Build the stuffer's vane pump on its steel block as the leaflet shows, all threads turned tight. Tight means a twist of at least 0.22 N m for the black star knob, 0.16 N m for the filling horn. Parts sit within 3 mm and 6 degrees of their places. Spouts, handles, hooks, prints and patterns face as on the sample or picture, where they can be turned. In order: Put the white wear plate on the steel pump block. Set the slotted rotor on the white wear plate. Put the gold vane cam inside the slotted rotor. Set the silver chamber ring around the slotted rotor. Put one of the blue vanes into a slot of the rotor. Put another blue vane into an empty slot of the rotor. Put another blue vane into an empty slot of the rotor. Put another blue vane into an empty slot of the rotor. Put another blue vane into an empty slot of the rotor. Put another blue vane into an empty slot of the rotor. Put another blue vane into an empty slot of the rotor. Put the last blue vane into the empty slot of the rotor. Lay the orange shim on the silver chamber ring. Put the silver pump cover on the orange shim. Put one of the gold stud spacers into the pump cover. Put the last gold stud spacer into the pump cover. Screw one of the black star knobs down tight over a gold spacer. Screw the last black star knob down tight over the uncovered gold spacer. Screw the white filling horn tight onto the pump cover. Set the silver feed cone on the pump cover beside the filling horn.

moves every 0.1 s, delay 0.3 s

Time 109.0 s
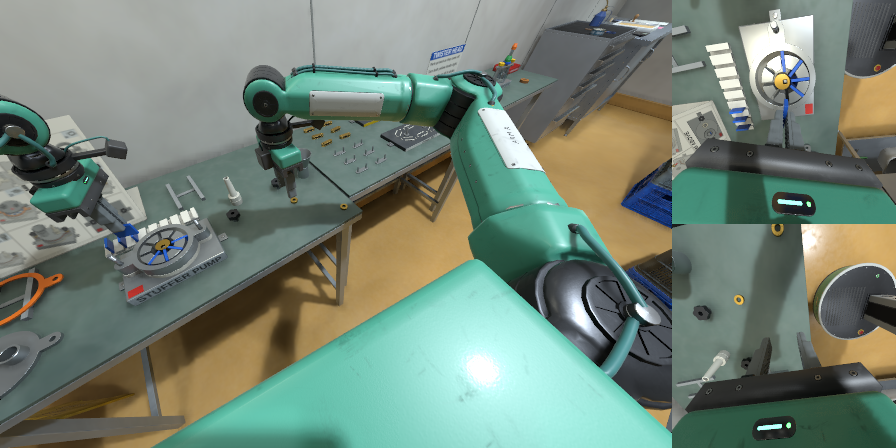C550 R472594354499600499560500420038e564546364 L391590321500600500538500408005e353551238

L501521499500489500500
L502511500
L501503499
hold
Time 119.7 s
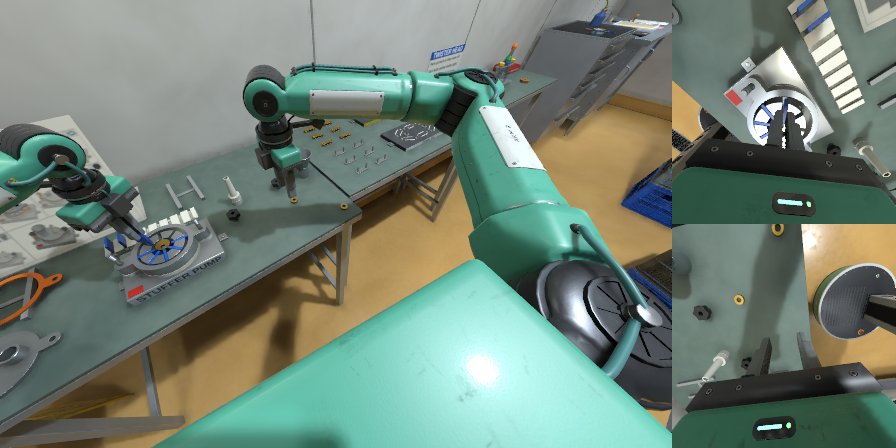C550 R472594354499600499560500420038e564545363 L388603326500600500512500599005e354557240

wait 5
L501499499499500500500
L501500499498500500500
L501502499
L501503499
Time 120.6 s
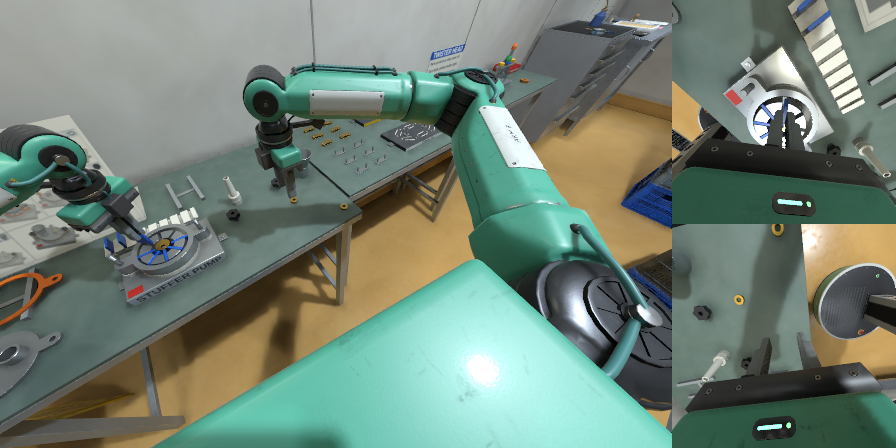C550 R472594354499600499560500420038e564545363 L388603326500600500512500599005e354557240

L501504499
L501504499
L501505499
L501505499
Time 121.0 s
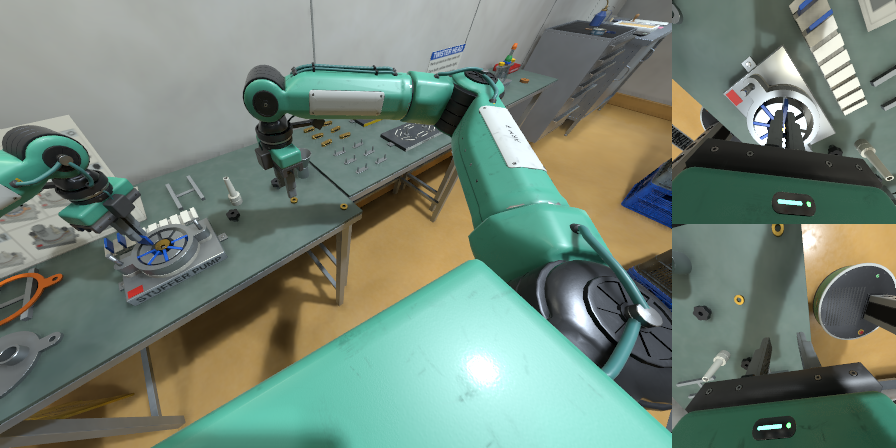C550 R472594354499600499560500420038e564545363 L388604326500600498512502599005e354557241

L501505499
L501505499
L501505500
L500505500
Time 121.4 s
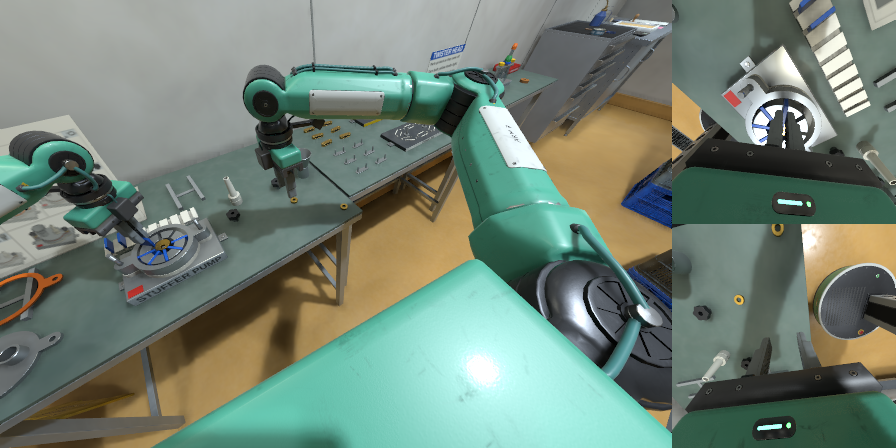C550 R472594354499600499560500420038e564545363 L388606326500600498512502599005e354558241

L500504499
L501505499
L501504499
L501502499
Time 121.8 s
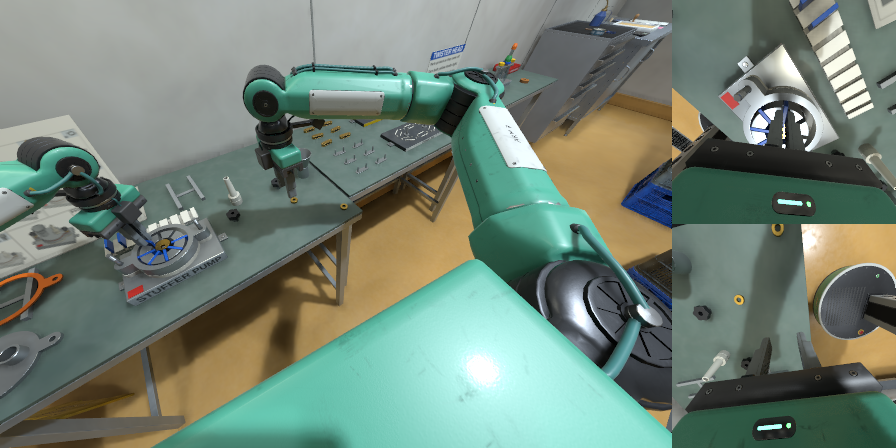C550 R472594354499600499560500420038e564545363 L388609326500600498512502599005e354559241

hold
hold
L501499499500500500510
L501499499500500500509
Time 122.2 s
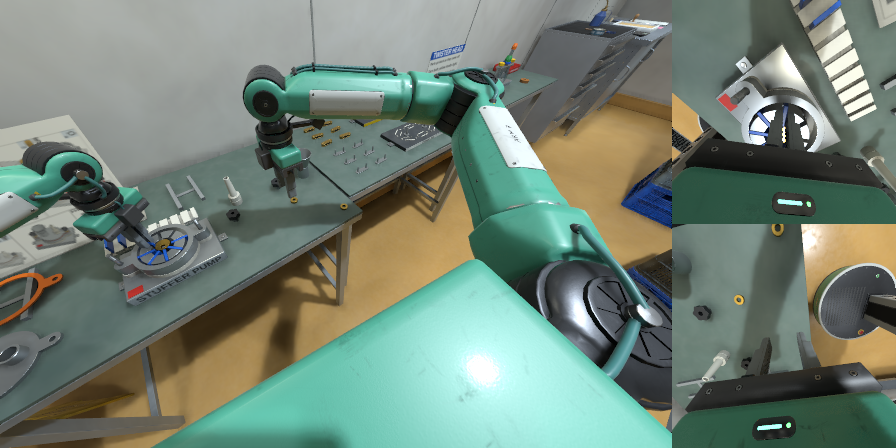C550 R472594354499600499560500420038e564545363 L388611326500600498512502599005e354560240

hold
hold
hold
hold
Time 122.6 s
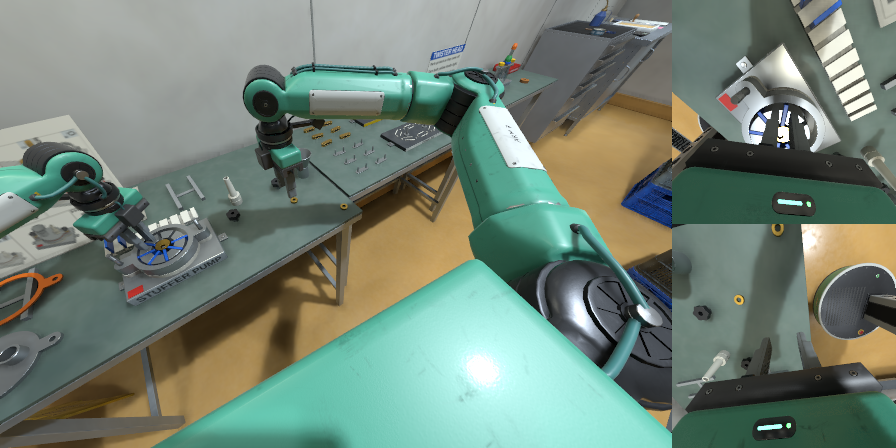C550 R472594354499600499560500420038e564545363 L388611326500600498512502599014e354560240

hold
R507504503 L498492501500502500500
R514510507500499500500 L493487502500505500500
R526519514500498500500 L484489506500510500500
R534526519500498500500 L475496509501515500504
R540530522500498500500 L470500511501518500500
R541531523500497500500 L469502511501519500500
R541531523500497500500 L469502510501520500500
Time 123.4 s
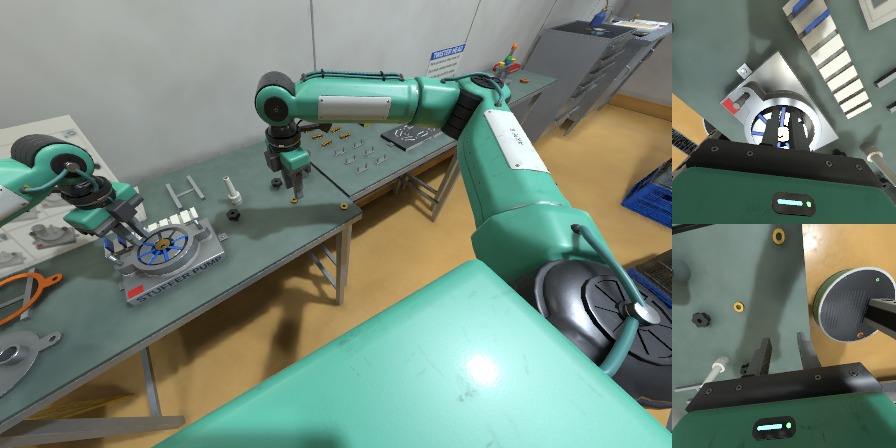C550 R477598358499600499561500421038e570548363 L385608328500600498520502598014e354559241

R541531522500497500500 L469502510501520500500
R540530522500497500500e532510488 L468502510500519500500
R536529520500497500500 L470503511500519500500e504497508
R524524514e513504494 L473508509501519500500e504500509
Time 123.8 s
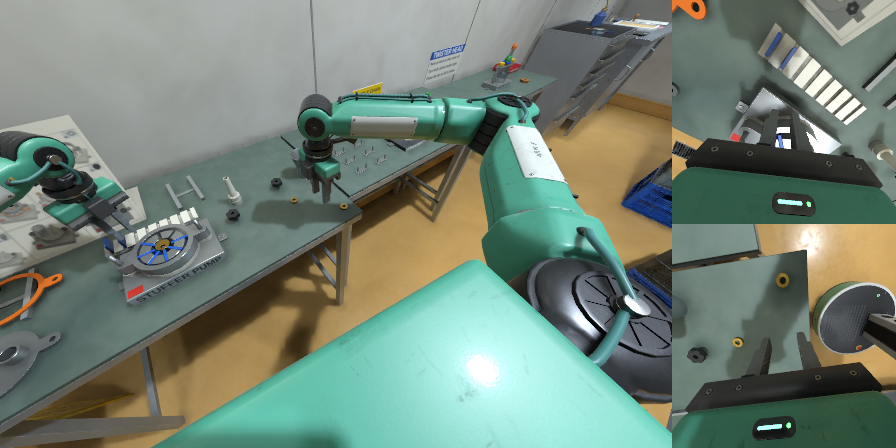C550 R494611367499600499564499423038e586555360 L372608332500600499545500589018e354559241

R512519506501499500500e505508497 L477512507501518501500
R503511500 L486518503501515501500
L494517501501511500500
R500499499 L500511500
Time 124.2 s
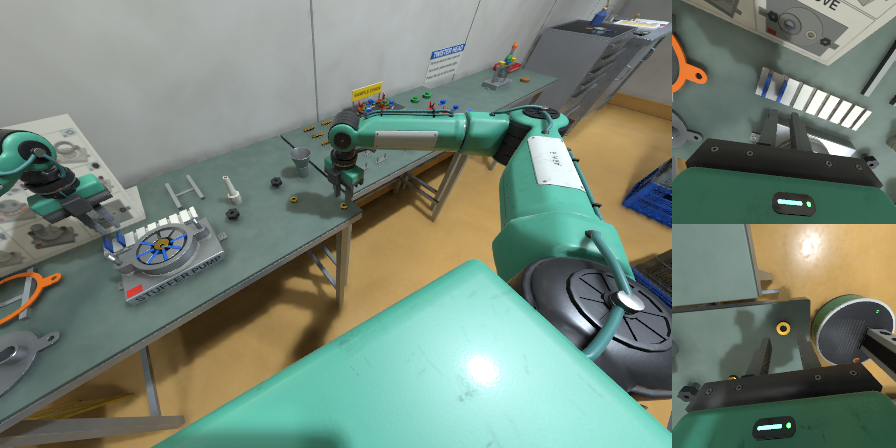C550 R508623376499600499567499425038e598558355 L359610337501600500568500574018e355558243

hold
L501499499500500501500
hold
hold
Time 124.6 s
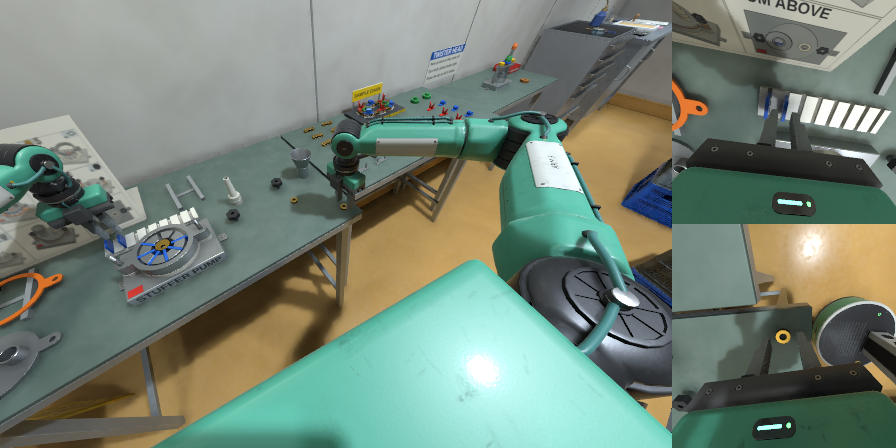C550 R509626376500600500567500426038e599561355 L355617338501600500579499562018e355562244

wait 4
L500500500
L501503500
L501507499
L501508499
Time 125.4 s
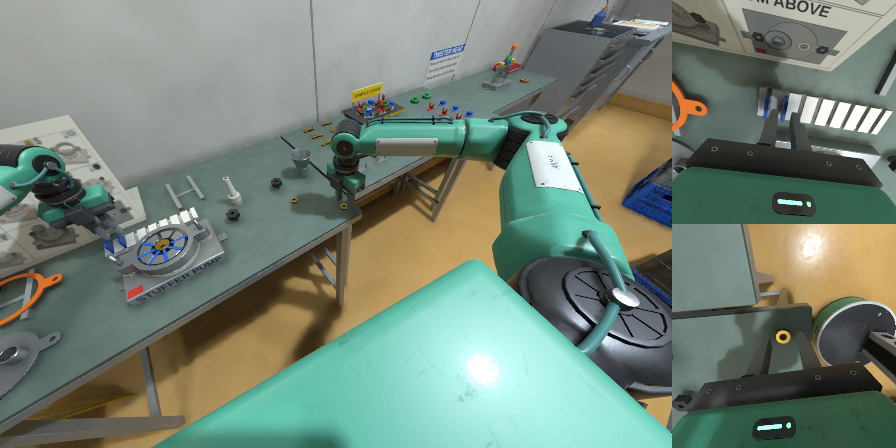C550 R509626376500600500567500426038e599560355 L356617338500600500579500562018e355561244

L500507499
L500505499
hold
hold
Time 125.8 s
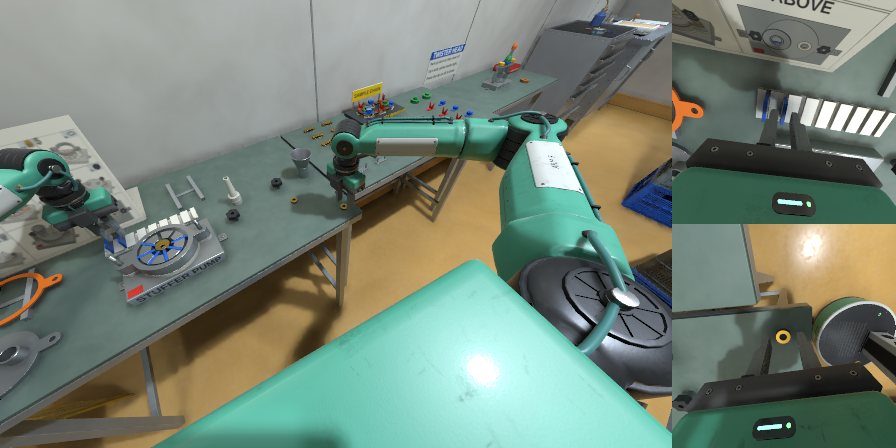C550 R509626376500600500567500426038e599560355 L356620338500600500579500562018e356563244

L501499499500500499482
hold
L500499499500500500500
hold
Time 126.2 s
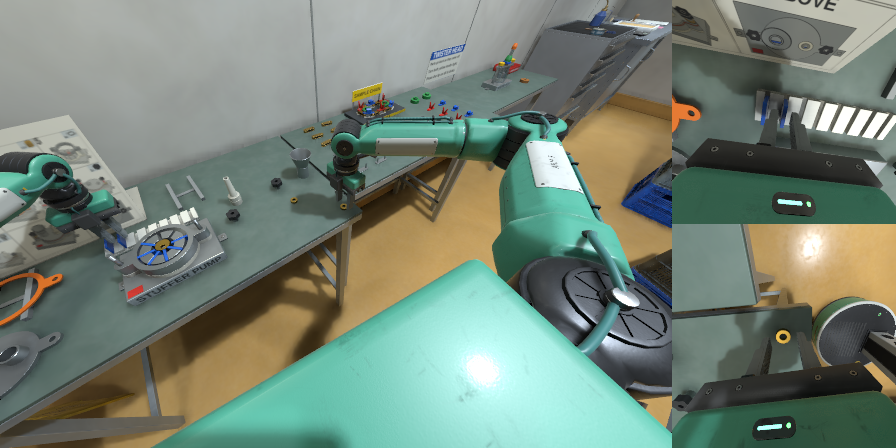C550 R509626376500600500567500426038e599560355 L356621338500600500579500562018e356563244

hold
hold
L501491499
L501480499
L505465498
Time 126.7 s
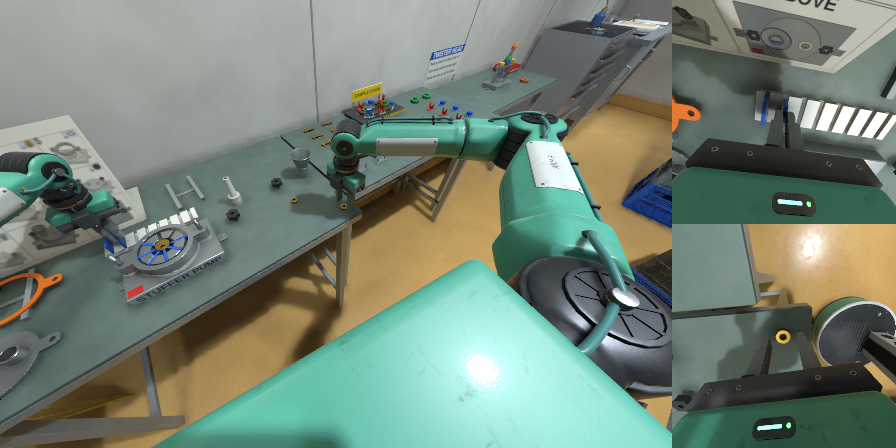C550 R509626376500600500567500426038e599560355 L356621338500600500579500562005e356563244

L512456497
L527459496
L541470494
L551483493
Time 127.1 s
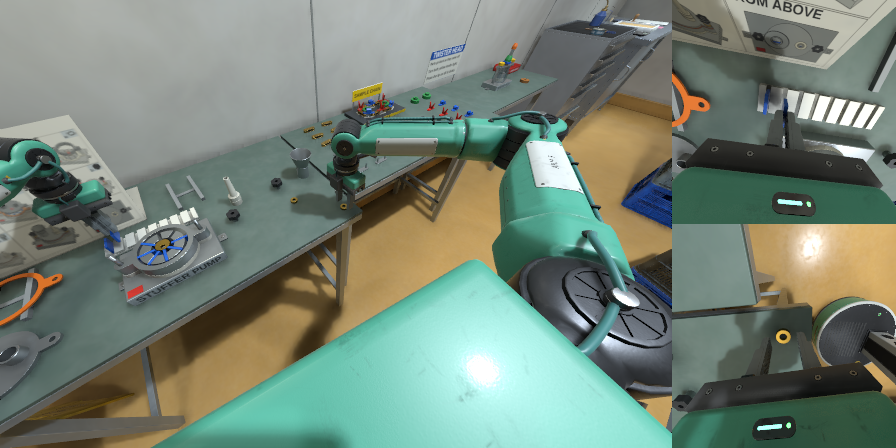C550 R509626376500600500567500426038e599560354 L357611338500600500579500562005e356560244

L553491492
L552495492
L547497493
L533504495
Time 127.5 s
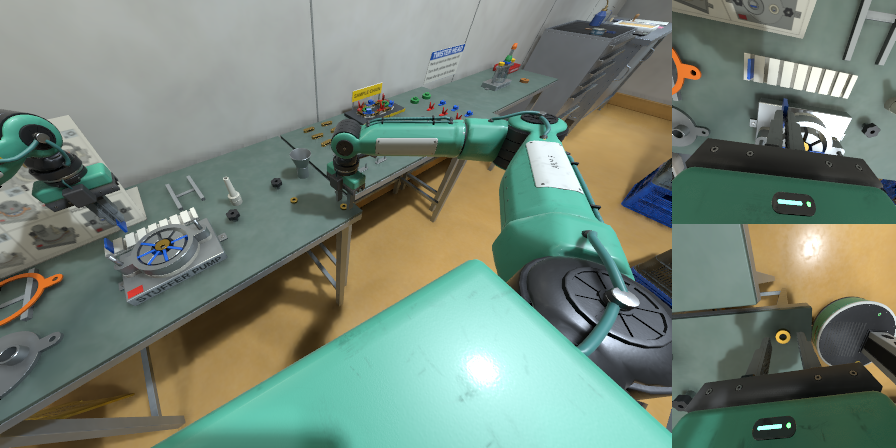C550 R509626376500600500567500426038e599561355 L374601336500600500579500562005e355555244

L517510496
L505508498
hold
L500499499
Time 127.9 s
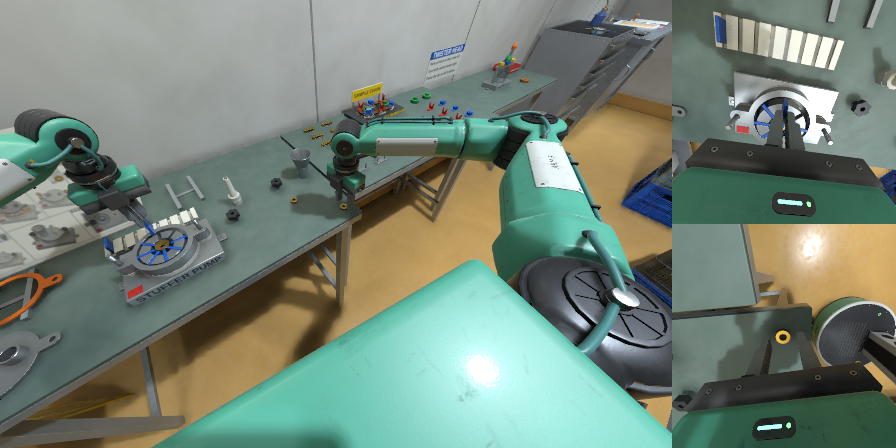C550 R509626376499600500567500426038e598560355 L390601334500600500579500562005e356555247

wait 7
L500500498502500498500
L499501498503500497500
L499502498
L500502498501500499500
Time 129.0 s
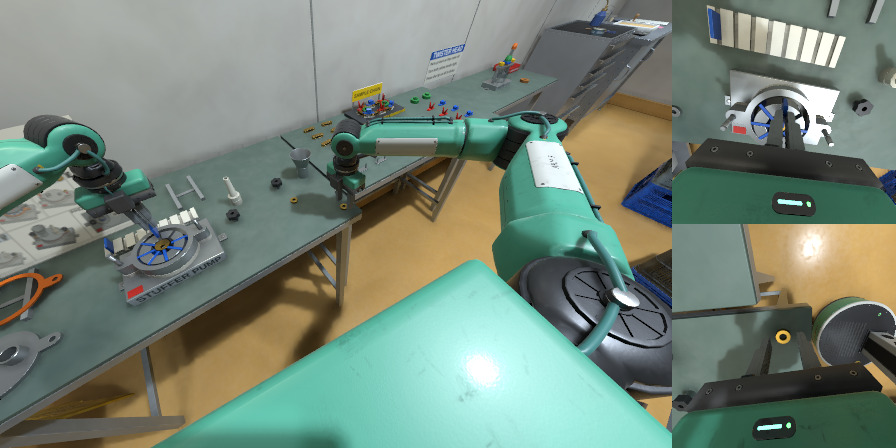C550 R509626376500600500567500426038e599561355 L391603334500600500579500562005e357557247

L501503499
L500504499
L500505499
L500506499
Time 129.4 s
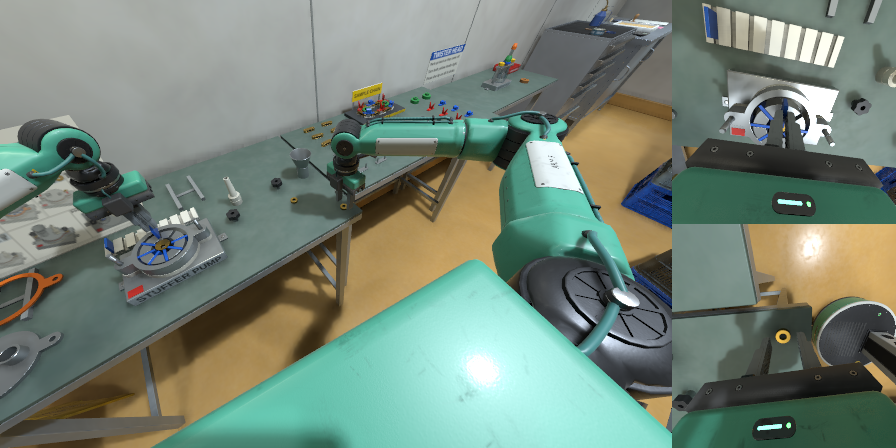C550 R509626376500600500567500426038e599561355 L391604333503600503579496562005e356558245

L500505499
L500505499e501500502
L500505499
L500505499
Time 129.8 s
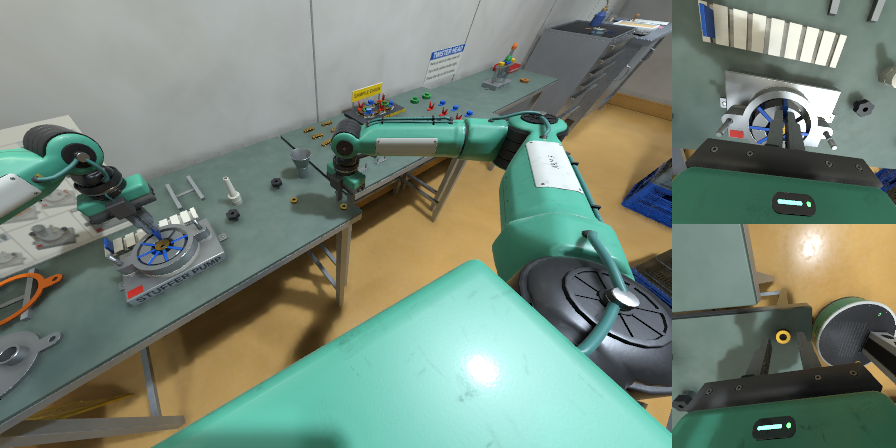C550 R509626376500600500567500426038e599561355 L391606333503600503579496562005e356559245

L500506499
L500505499
L500505499
L500504499
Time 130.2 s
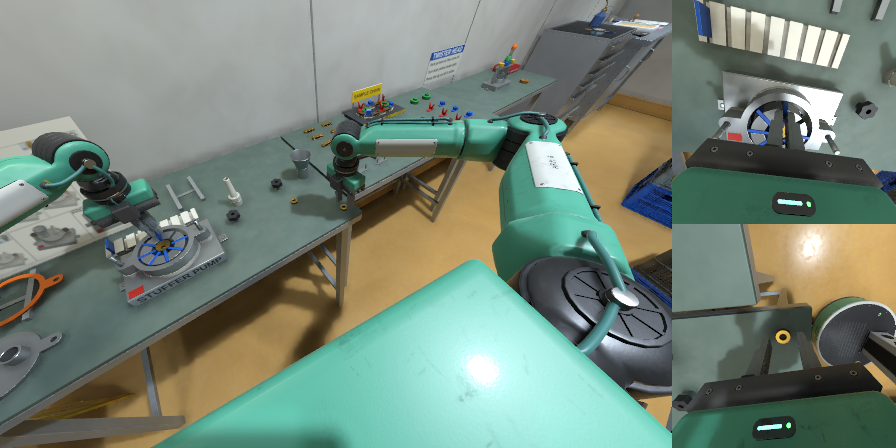C550 R509627376500600500567500426038e599561355 L391609334503600503579496562005e356560245

hold
hold
L500500499500500500510
L500500499500500500509
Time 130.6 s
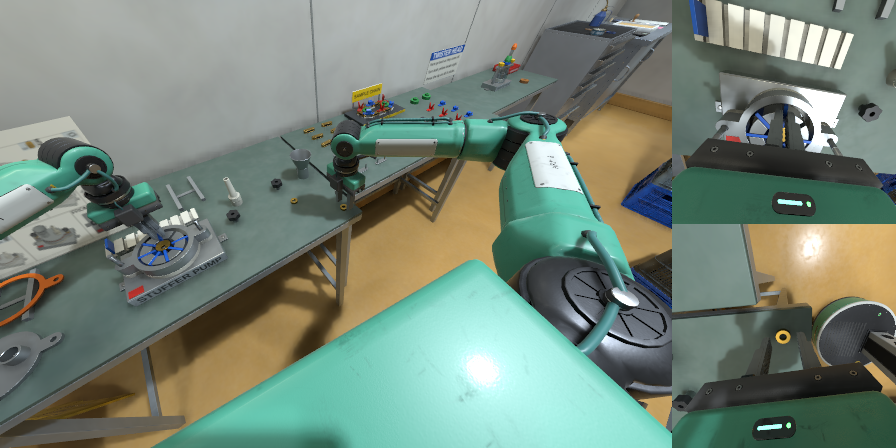C550 R509627376500600500567500426038e599561355 L391611334503600503579496562005e356561245

hold
hold
hold
hold
